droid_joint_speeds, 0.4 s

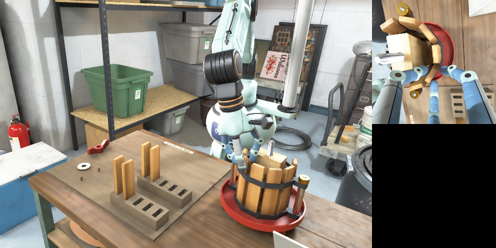R joints -21 40 76 18 63 50, 526 284 183, -13 27 -95, 77 -57 -27, 29, tips 0 -23 147, 19 11 147, -19 11 147. Torso joints 320. Base. Camera 1121 528 549, -74 -54 -39, -60 80 4

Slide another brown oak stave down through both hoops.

[0.01, -0.04, -0.04, -0.02, 0.08, 0.03, 0.79, 0.000, 0.000, 0.000, 0.000, 0.000, 0.000, 0.003, -0.002, -0.002, 0.000, 0.000, 0.000, 0.000]
